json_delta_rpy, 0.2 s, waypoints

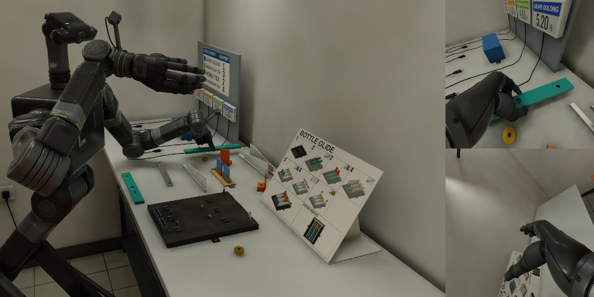R 470 -244 547, 83 54 -11, 54 -84 -8, 96, tips 15 -12 123, 21 106 124, 4 106 125, -13 107 122, -28 104 102. L 395 572 45, 41 20 -89, 44 -90 1, 16, tips 15 -25 124, 15 -68 125, 7 -43 64, -10 -41 57, -21 -39 52. Base. Camera 677 -1246 721, -12 93 -35, 99 13 2

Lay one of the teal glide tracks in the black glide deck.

{"right": {"position": {"x": -0.2, "y": 0.0, "z": 0.0}}, "left": {"position": {"x": 0.6, "y": -14.4, "z": 40.1}, "rotation": {"roll": 0.0, "pitch": 0.1, "yaw": -10.9}, "grip": 0.01, "thumb": {"thumb_x": 2.0, "thumb_y": -21.1, "thumb_z": -6.1}, "index": {"index_x": 3.1, "index_y": 20.5, "index_z": -6.6}, "middle": {"middle_x": 0.0, "middle_y": -1.0, "middle_z": -1.6}, "ring": {"ring_x": 0.0, "ring_y": -0.8, "ring_z": -0.7}, "little": {"little_x": 0.0, "little_y": -1.0, "little_z": -0.8}}, "base": {"forward": -0.2, "left": -0.1, "turn_left": 0.0}}
